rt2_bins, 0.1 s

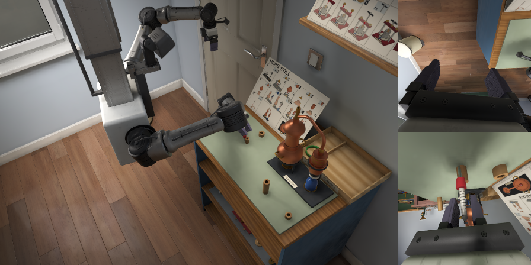R 535 -120 944, 34 -62 -71, 88 48 0, 25. L 516 326 1190, 0 0 -100, 0 -100 0, 94. Base. Camera 78 -1116 2115, 15 67 -73, 95 -30 -8

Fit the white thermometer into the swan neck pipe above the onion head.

0 128 128 128 128 128 128 254 128 128 128 128 128 128 0 128 128 128
